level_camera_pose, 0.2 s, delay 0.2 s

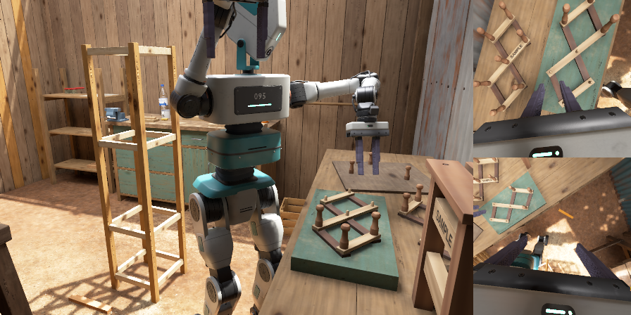R 1 -29 833, 0 100 0, -87 0 -50, 128. L 442 347 1053, 1 96 -29, -100 0 -4, 40. Base. Camera 515, 0 27 96, 100 1 0
R500493458500600500413500450128 L611587513501596471400500496040 B500500500

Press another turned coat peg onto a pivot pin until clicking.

L619587543494595470402500519040
